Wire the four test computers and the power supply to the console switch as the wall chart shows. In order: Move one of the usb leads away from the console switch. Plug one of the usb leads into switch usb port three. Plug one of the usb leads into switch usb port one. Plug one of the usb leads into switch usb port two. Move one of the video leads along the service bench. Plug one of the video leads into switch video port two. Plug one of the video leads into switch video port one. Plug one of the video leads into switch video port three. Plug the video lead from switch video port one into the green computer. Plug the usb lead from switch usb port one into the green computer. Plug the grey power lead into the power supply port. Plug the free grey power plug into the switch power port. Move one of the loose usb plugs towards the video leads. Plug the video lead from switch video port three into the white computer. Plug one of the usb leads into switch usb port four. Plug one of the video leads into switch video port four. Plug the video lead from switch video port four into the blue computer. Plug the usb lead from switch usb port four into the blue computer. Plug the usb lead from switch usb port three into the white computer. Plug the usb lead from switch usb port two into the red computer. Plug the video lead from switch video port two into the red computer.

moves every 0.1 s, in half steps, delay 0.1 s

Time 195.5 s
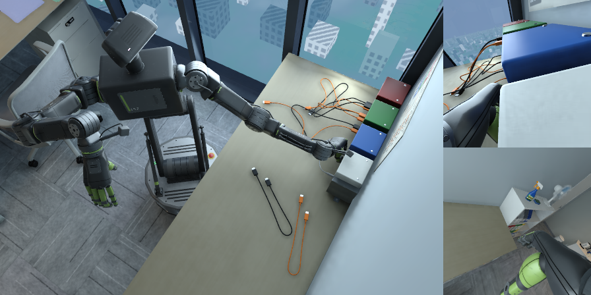C564 R399755341499600500510500400096t515488623i521606624m504606625r487607622l472604602e330741387 L610875415540590482460500409020t514477607i517429608m506456568r490459560l478460554e513831440

L477464516i500502500m500500505r500502504l500500503
L469460518l500500503
L462462518500502500500
L456464512500510500500m500500501r500500502
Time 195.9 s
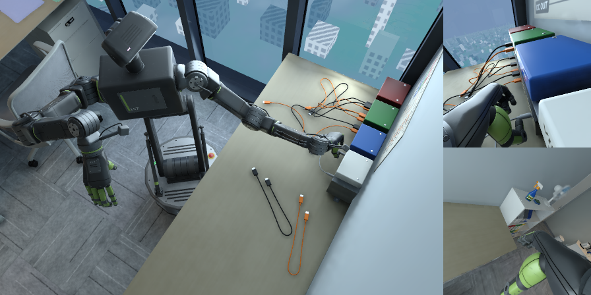C564 R399755342499600500510500400096t515488623i521606624m504606625r487607622l472604602e330741387 L604868419540590482459500409017t516476607i517430608m506456573r490461564l478461558e510836445

L451470503500516500500r500499501l501500501e477532537
L445472497500520500500r500499501
L440472493500526500500t501500500r500499501
L436474489498530501500
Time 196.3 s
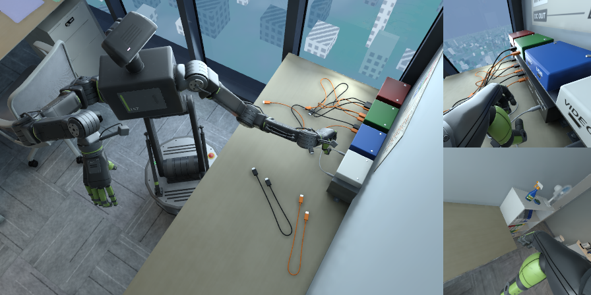C564 R399755342499600500510500400096t515488623i521606624m504606625r487607622l472604602e330741387 L593862419538590477448500415017t516476607i517430608m506456574r490460565l479461559e504844453

L430474483498534501500
L422472478500538500500e466524541
L418474472499544498500e468520544
L413478458497552499500e469518542
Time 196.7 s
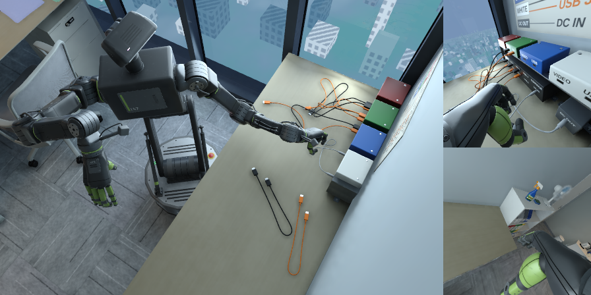C564 R399755342499600500510500400096t515488623i521606624m504606625r487607622l472604602e330741387 L577857414531589467427500431017t517476607i517430608m506456574r490460566l479461559e497850461

L415486443498560501500e476514535
L431498427498564501500e489506525
L453510412498564501500e503498512
L475526399497566499500e518490499
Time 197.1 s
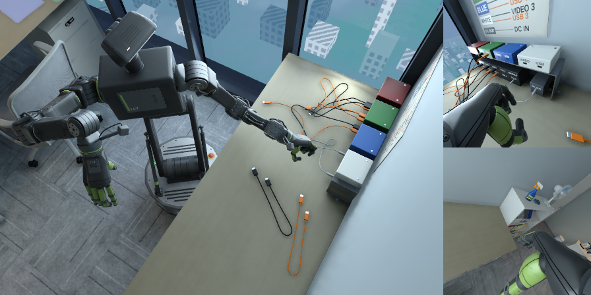C564 R399755342499600500510500400096t515488623i521606624m504606625r487607622l472604602e330741387 L560855400515589457405501469017t517476607i517430608m506456574r490460566l479461559e491853468

L493538390496564500500e529484485
L503548394497556502500e534480475
L506552404496550500500
L507556422497540499500
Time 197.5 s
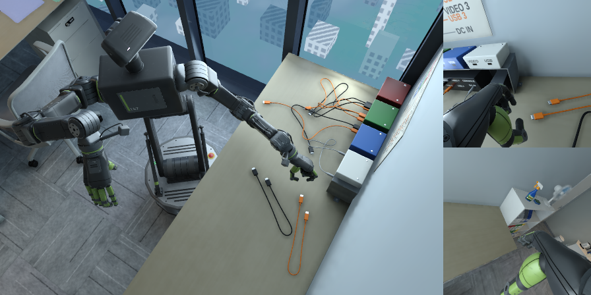C564 R399755342499600500510500400096t515488623i521606624m504606625r487607622l472604602e330740387 L558865377494589454401500513017t517476607i517430608m506456574r490460566l479461559e497850466

L506558443497530499500
L503548466497518499500
L502532487
L501516497
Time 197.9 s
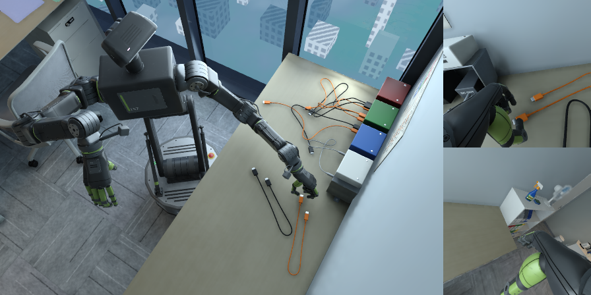C564 R399755341499600500510500400096t515488623i521606624m504606625r487607622l472604602e330740387 L558876366485588455406501533017t517476607i517430608m506456574r490460566l479461559e500847460

L500506500500500500500
hold
hold
hold
hold
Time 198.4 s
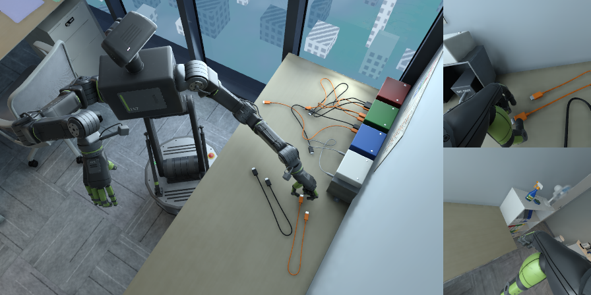C564 R399755342499600500510500400096t515488623i521606624m504606625r487607622l472604602e330740387 L558878366485588455406501533017t517476607i517430608m506456574r490460566l479461559e500847460

hold
L494508497500494500500
L489518493500488500500
L489520493500490500500
L494514497
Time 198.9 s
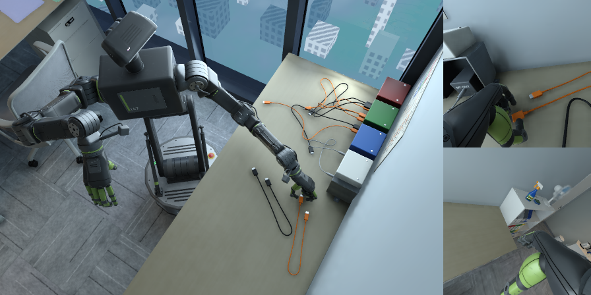C564 R399755342499600500510500400096t515488623i521606624m504606625r487607622l472604602e330740387 L557881365487588455404500528017t517476607i517430608m506456574r490460566l479461559e498849458

L496514500500498500500
L498514504
L499510503
L498506501
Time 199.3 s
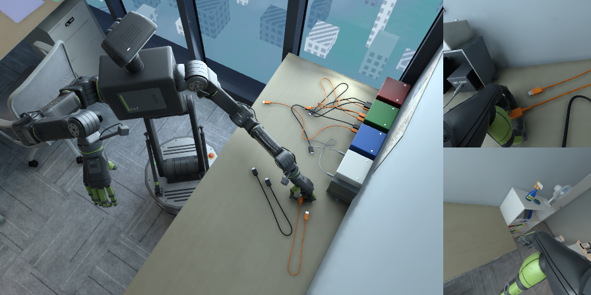C564 R399755342499600500510500400096t515488623i521606624m504606625r487607622l472604602e330740387 L557884364488588454404500526017t517476607i517430608m506456574r490460566l479461559e496850457

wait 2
Lt499500500
hold
Lt500495500i500505500
L497498502500498500500
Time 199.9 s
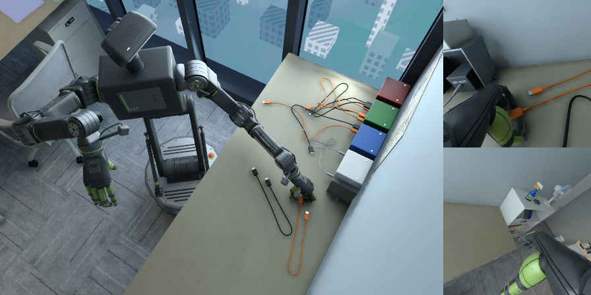C564 R399755342499600500510500400096t515488623i521606624m504606625r487607622l472604602e330740387 L557884364488588454404500526017t517476606i517430607m506456574r490460566l479461559e496850457

L497494502502496499500
Li501505500
Lt500499500
L497496502t500499500i500505500
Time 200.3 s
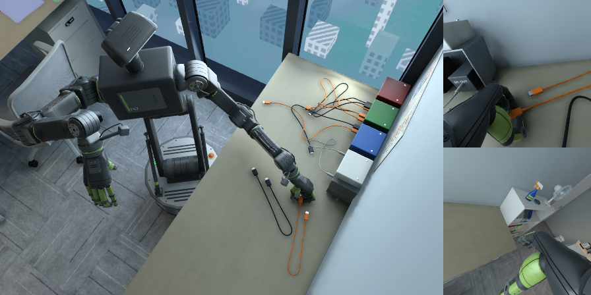C564 R399755341499600500510500400096t515488623i521606624m504606625r487607622l472604602e330740387 L557884364489588455403500525010t517471606i518435607m506456574r490460566l479461559e496850457

Lt500497500i500505500
Lt500496500
Lt500496500i501505500
Lt500499499i500501499
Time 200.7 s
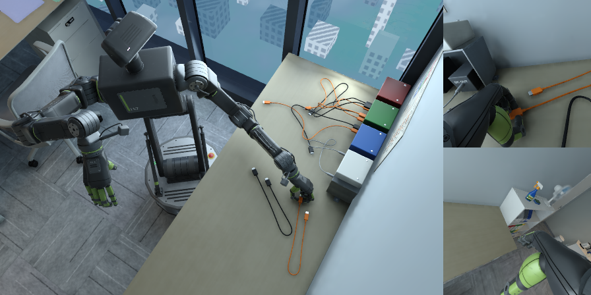C564 R399755342499600500510500400096t515488623i521606624m504606625r487607622l472604602e330740387 L557884364489588455403500525005t517468607i518441608m506457574r490460566l479461559e496850457

Lt501497498i501504498m500500497r500500498l500500498
Lt501495497i501505496r500500497
Lm500500497l501500497
Lt500492497i501509496m500500497r500500497
L498488504498504501500t501487493i503514492m500500497r500500497l501499498
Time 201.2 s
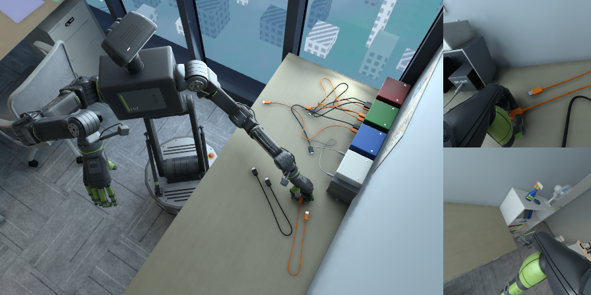C564 R399755342499600500510500400096t515488623i521606624m504606625r487607622l472604602e330740387 L557884364489588455403500525004t518468606i518441608m506456571r490460563l479461557e496850457

L496480509498510501500t502482490i504518489m500500497l500500498
L494478517500520500500m500500497r500500497l500500498
L492478526500530500500i504519488m500500497l500500498
L489480529500536500500m500500497r500499497l500499498
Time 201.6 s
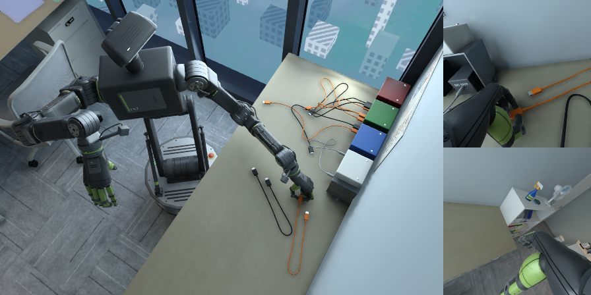C564 R399755342499600500510500400096t515488623i521606624m504606625r487607622l472604602e330740387 L556882366485588456405500532004t518467607i518441608m507456568r490460560l479461555e498849460

L488484530498536501500t501481489m500500497l500499498
L489488529498536501500
L489488529498536501500m500499498r500499498l500499498
L489488529500538500500
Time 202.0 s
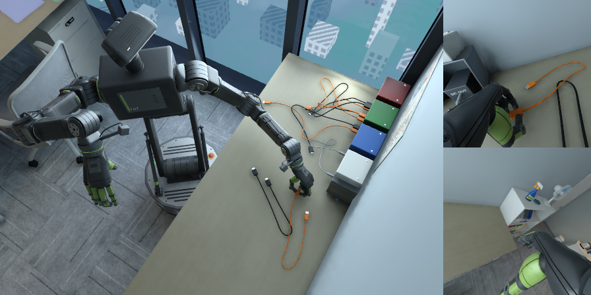C564 R399755342499600500510500400096t515488623i521606624m504606625r487607622l472604602e330740387 L554879372474588461417500556004t519468607i519441608m507456564r490459558l479460552e504844470

L488488530500540500500
L489488532501544502500r499498499l500499500
L489488532499550503500
L489484532499556503500
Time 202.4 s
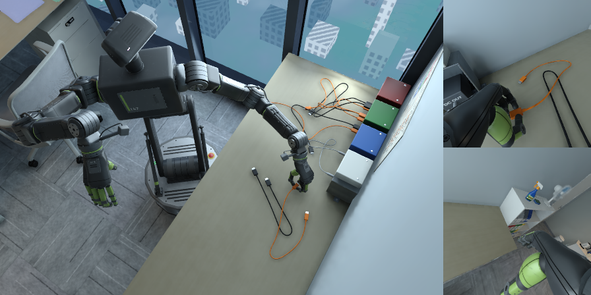C564 R399755342499600500510500400096t515488623i521606624m504606625r487607622l472604602e330741387 L551878379464589471437500578004t518468607i519441608m507455563r490458556l478459551e510838475

L488484530498558501500
L488482528498560501500
L488486528498562501500
L490494527500562500500
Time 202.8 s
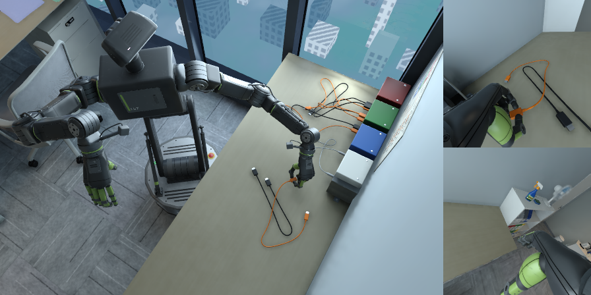C564 R399755342499600500510500400096t515488623i521606624m504606625r487607622l472604602e330741387 L549875386454588488475500597004t518468607i519441608m507455563r490457556l478458551e516832471

L491508524500556500500
L492526518501540502500
L492544514500526500500
L493542509500512500500
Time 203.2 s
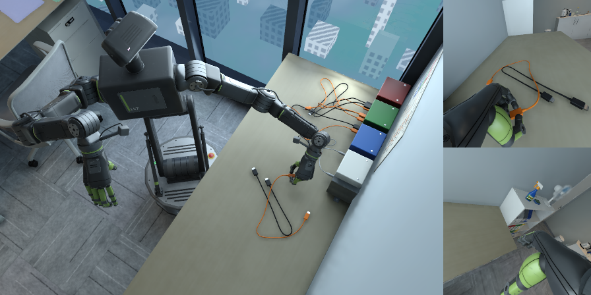C564 R399755341499600500510500400096t515488623i521606624m504606625r487607622l472604602e330741387 L548878391453588507514500599004t518467607i519441608m507455563r490457556l478458551e520827460

L496528505
L498512504
L497502502
hold
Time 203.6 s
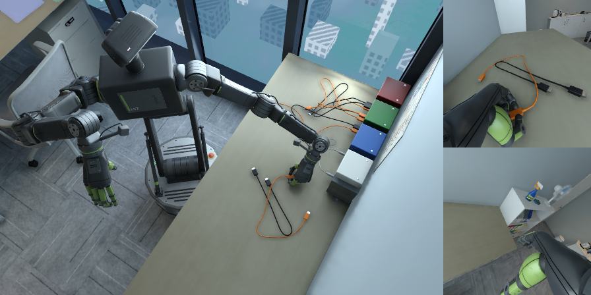C564 R399755342499600500510500400096t515488623i521606624m504606625r487607622l472604602e330741387 L547885392453588509520501598004t518467607i519441608m507455563r490457556l478458551e519827455

hold
Lt500486492i502515491
Lt500495498i501505498
Lt500501500i499499500
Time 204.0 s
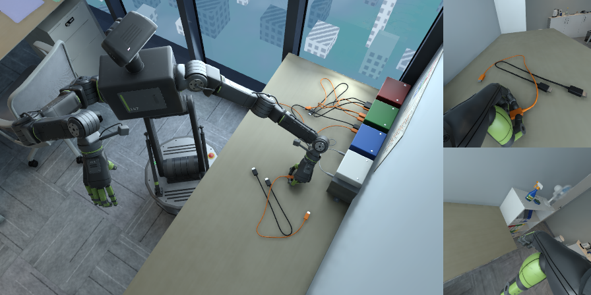C564 R399755342499600500510500400096t515488623i521606624m504606625r487607622l472604602e330740387 L547885392453588509520500598004t518467607i520441609m507455563r490457556l478458551e519827455

Lt500504500i497497500
Lt500506500i498495500
Lt499510500i498488499m500501505r500502504l501502503
Lt499506500i498491499m500502507r500501503l500501503
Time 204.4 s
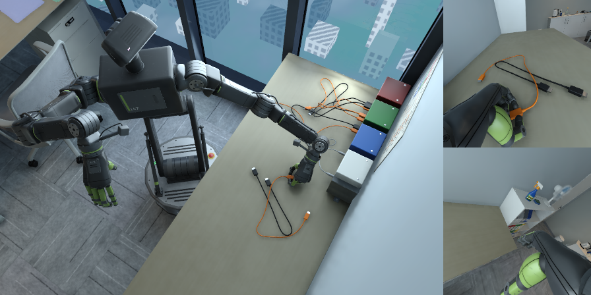C564 R399755342499600500510500400096t515488623i521606624m504606625r487607622l472604602e330741387 L547885392453588509520500598009t518471607i518439609m507455563r490457556l478458551e519827455

Lt499502500m500502508r500502507l500501504
Lm500500506r500500504l500501502
Li500501500m500499504r500500504l501502504
Lr500500502
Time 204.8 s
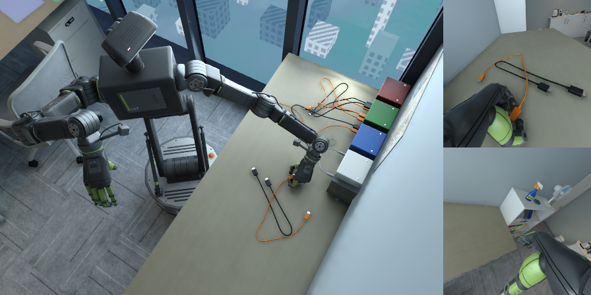C564 R399755342499600500510500400096t515488623i521606624m504606625r487607622l472604602e330741387 L547885392453588509520500598018t517476607i517430608m507457571r490459562l478459555e519827455

Lr500500502l501501504
Lm500500501r500500502l500500502
L498490501r500500502
L498482501r500501501
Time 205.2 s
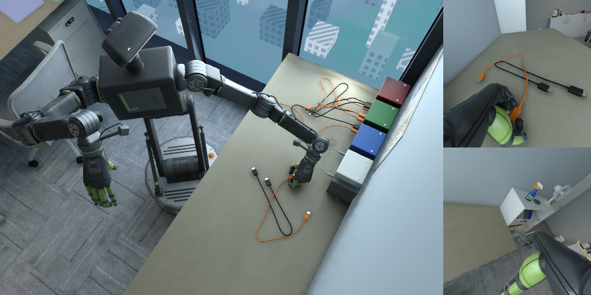C564 R399755342499600500510500400096t515488623i521606624m504606625r487607622l472604602e330741387 L547885392453588509520500598017t517476607i517431608m507456574r490459565l478461559e519827455

L498472501r500501501
L498466504
L498468504
L497478502
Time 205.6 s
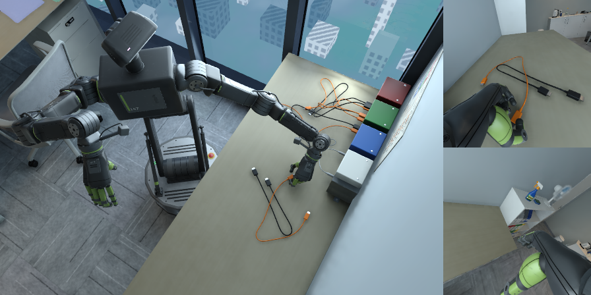C564 R399755342499600500510500400096t515488623i521606624m504606625r487607622l472604602e330741387 L547879392454588509520500598017t517476607i517431608m507457574r490460566l478461559e520827458

L496488500
L498494501502500499500
hold
hold
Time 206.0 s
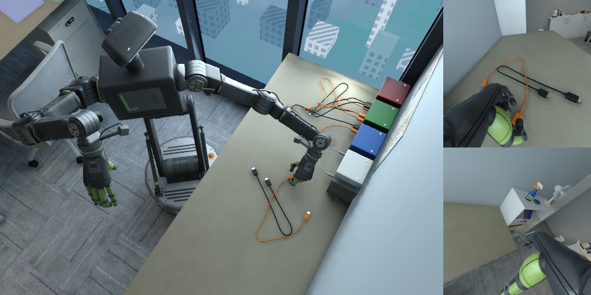C564 R399755342499600500510500400096t515488623i521606624m504606625r487607622l472604602e330741387 L547878392454588510520499598017t517476607i517431608m507457574r490460566l478461559e521826459

L496492505500498500500t500502500i500498500
L496484509498494501500
L496472516498488501500
L494462525500482500500
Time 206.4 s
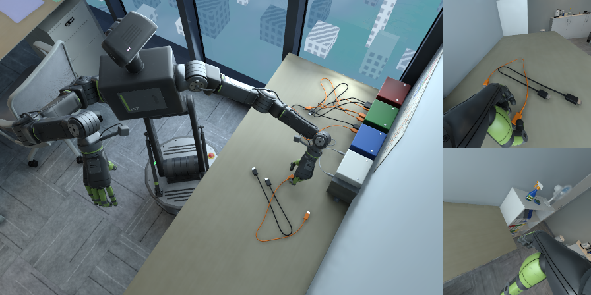C564 R399755342499600500510500400096t515488623i521606624m504606625r487607622l472604602e330741387 L547876393453588508517500599019t517477607i517429608m507457574r490460566l478461559e521826461

L492454530500476500500
L490448534500472500500
L489442537500470500500l501500500
L490438538500468500500
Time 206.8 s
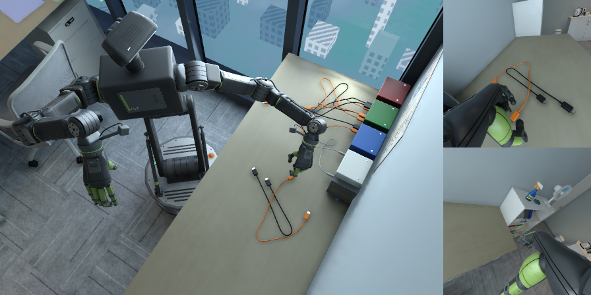C564 R399755342499600500510500400096t515488623i521606624m504606625r487607622l472604602e330741387 L546866399453588499498500600020t517477607i517429608m507457574r490460566l478461559e519827476

L489432541499464503500
L490428546499462503500
L491424552500456500500
L493426555500450500500
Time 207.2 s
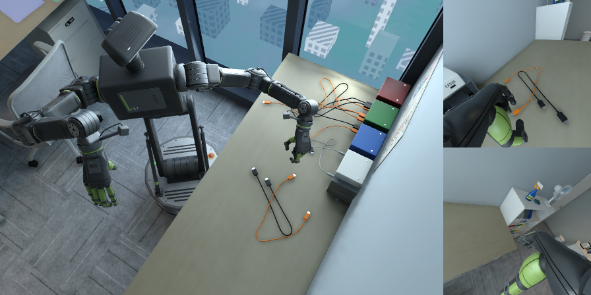C564 R399755342499600500510500400096t515488623i521606624m504606625r487607622l472604602e330741387 L544852408454588486470500596020t517477607i517429608m507457574r490460566l479461559e513829491

L500436556499444503500
L511452554499440503500
L523478547501438502500
L533504541500438500500
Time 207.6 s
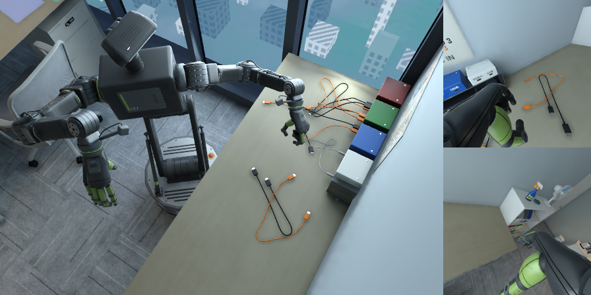C564 R399755342499600500510500400096t515488623i521606624m504606625r487607622l472604602e330741387 L546840419464587467433500574020t517477607i517429608m507457574r490460566l479461559e503831503

L544530532498438501500
L552552525498440501500
L557568518500444500500
L558576515502448499500
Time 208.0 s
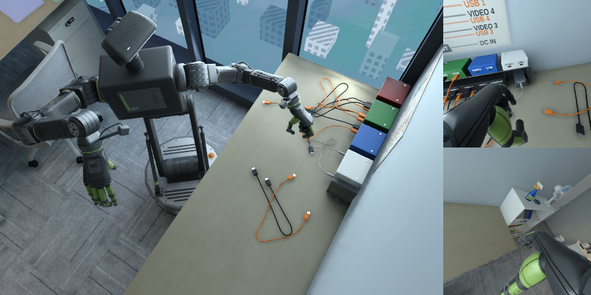C564 R399755342499600500510500400096t515488623i521606624m504606625r487607622l472604602e330741387 L557848425481587454407500537020t517477607i517429608m507457574r490460566l479461559e494837506

L555582511502452499500
L552588509500454500500
L545592509500460500500
L536588506501466497500
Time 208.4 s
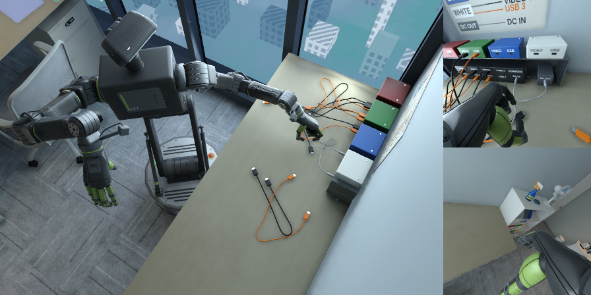C564 R399755342499600500510500400096t515488623i521606624m504606625r487607622l472604602e330741387 L570866427498586450400499502020t517478607i517429608m507457574r490460566l479461559e489845499

L521568504501478497500
L507542500
L500520500500498500500
L498508501500498500500
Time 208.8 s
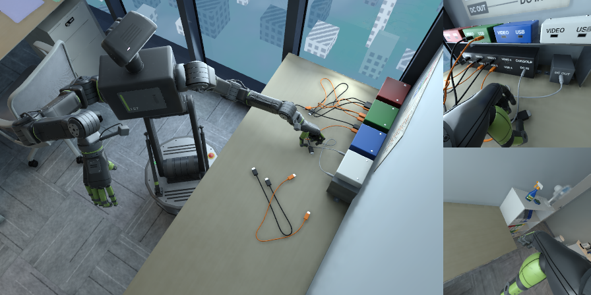C564 R399755342499600500510500400096t515488623i521606624m504606625r487607622l472604602e330741387 L575878427505586450401500489020t517477607i517429608m507457574r490460566l479461559e485850492

L498502501
hold
hold
hold
L497502488500494500500
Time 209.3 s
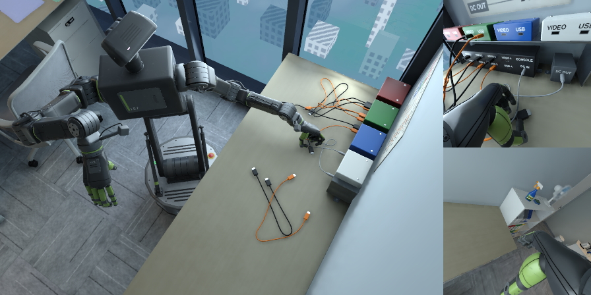C564 R399755342499600500510500400096t515488623i521606624m504606625r487607622l472604602e330741387 L575879427506586450401500488020t517477607i517429608m507457574r490460566l479461559e484851491

L497506476502488499500
L498508478502490499500
L499508487500494500500
L497510495500496500500
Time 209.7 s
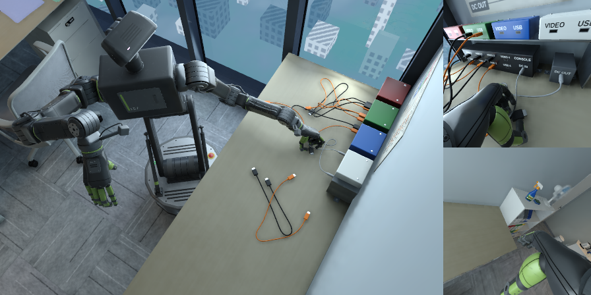C564 R399755342499600500510500400096t515488623i521606624m504606625r487607622l472604602e330741387 L575881423509587451402500482020t517477607i517429608m507457574r490460566l479461559e484853486

L497510499
L497510502e500500504
L497512502
L498512504i500501500
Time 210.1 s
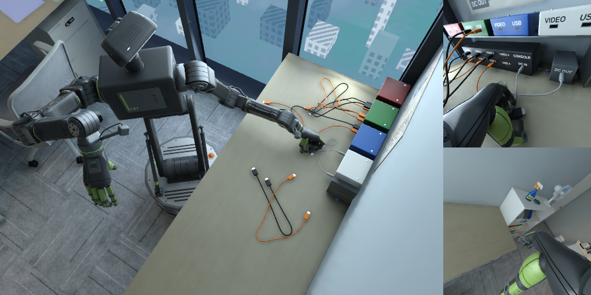C564 R399755342499600500510500400096t515488623i521606624m504606625r487607622l472604602e330741387 L575883422510587451402500481020t517478607i517428608m507457574r490460566l479461559e483854485

L497512502
hold
Lm499500501
hold
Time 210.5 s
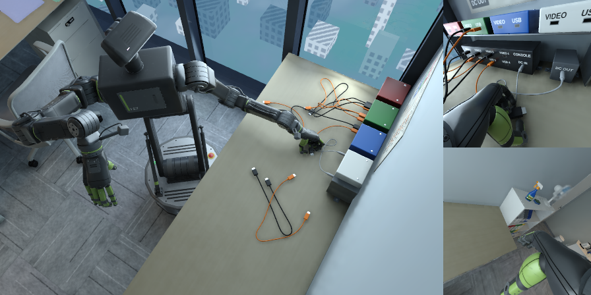C564 R399755342499600500510500400096t515488623i521606624m504606625r487607622l472604602e331741387 L576885423510587451402501481020t517478607i517429607m506457574r490460566l479461559e483854485

Li499501501l500500501
Lt500495500i500505501
L496500500
L494496501499500503500i500502500
Lt500497500i500499500
Li500499499
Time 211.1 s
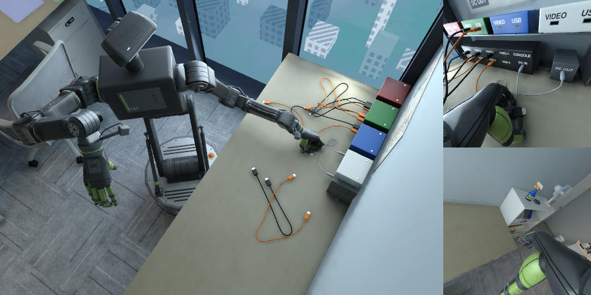C564 R399755342499600500510500400096t515488623i521606624m504606625r487607622l472604602e331741387 L576884423510587451402500481015t517473607i517431608m506457574r490460566l479461560e483854485

hold
Lt500502499i500503499m501500500l500500499
Lt500500498i500506498m501500498r500500498l500500498
Lt501497500i501505500m501500500r500500499l500500499
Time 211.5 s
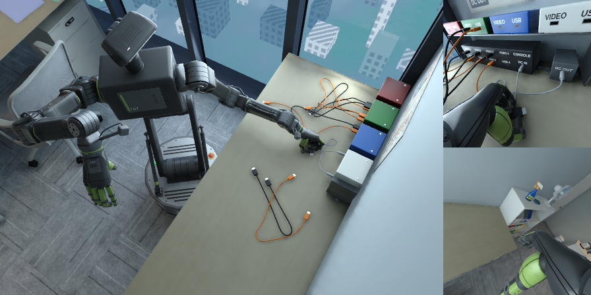C564 R399755342499600500510500400096t515488623i521606624m504606625r487607622l472604602e330741387 L575884423509587451402500481014t517472606i517429608m506457574r490460566l479461560e483854485

Li500499500r501500500
Lt500501501i500501500m500500501r500500501l500500501
Lt500500499i500503499m499500500r500499500l501500500
Lt500498498i501507498m500500497r500500497l501499498
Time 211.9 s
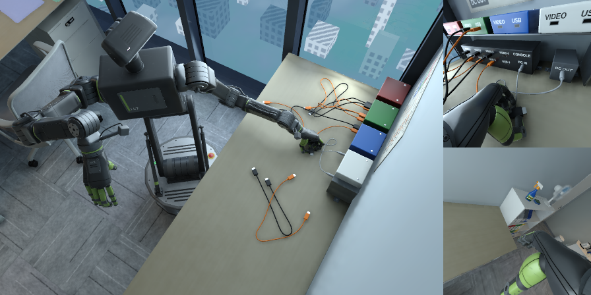C564 R399755342499600500510500400096t515488623i521606624m504606625r487607622l472604602e330741387 L575884423509587451402499481013t517471607i517429608m507457574r490460566l478461559e483854485

Lt500496498i501508498r500500497
Lm500500497r500500497l501500497
Lt500497499m500500497r500500497l500500498
Lt500497499m500500497r500500497l500500498
